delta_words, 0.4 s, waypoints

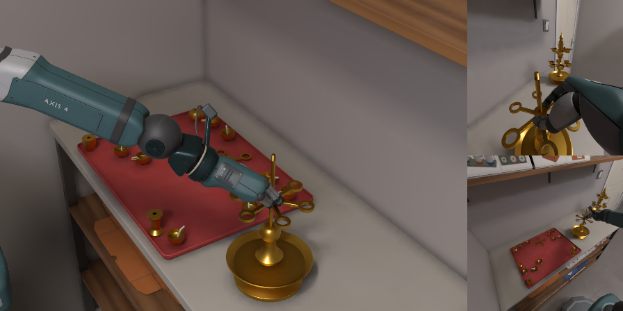R 67 730 972, 50 73 46, 68 -1 -73, 11, tips 16 28 124, 15 64 125, 7 45 63. Base. Camera 930, 0 55 83, 100 0 0

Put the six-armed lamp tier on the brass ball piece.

R left 1 down 55 tipaway 0 close 11t501503499i501496499m500500500 B500500500
